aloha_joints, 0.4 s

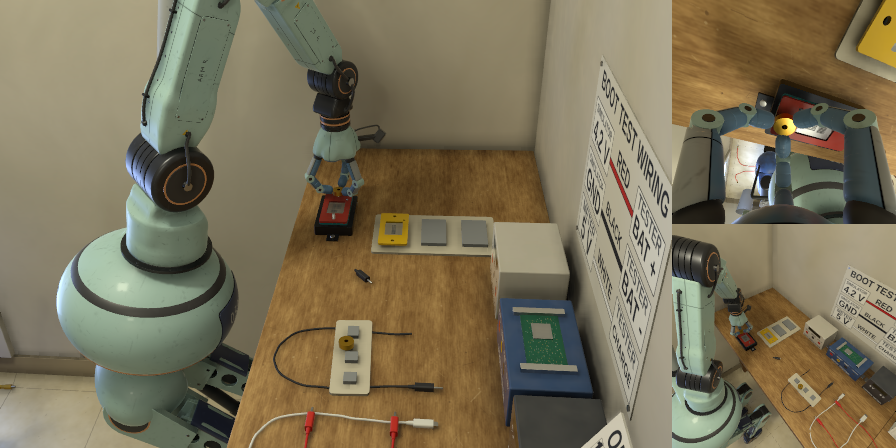R joints -39 6 133 -13 32 155, 242 209 39, 1 0 -100, -27 -96 0, 24, tips 0 -20 132, 17 9 132, -18 9 133. Torso joints 165. Camera 324 -1143 811, -6 85 -53, 100 4 -4
[-0.681, 0.105, 2.325, -0.234, 0.566, 2.714, 0.17, 0.000, -0.020, 0.132, 0.017, 0.009, 0.132, -0.018, 0.009, 0.133, 0.165]

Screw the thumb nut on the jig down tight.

[-0.678, 0.106, 2.327, -0.225, 0.562, 1.791, 0.20, 0.000, -0.022, 0.132, 0.019, 0.010, 0.132, -0.019, 0.010, 0.133, 0.165]
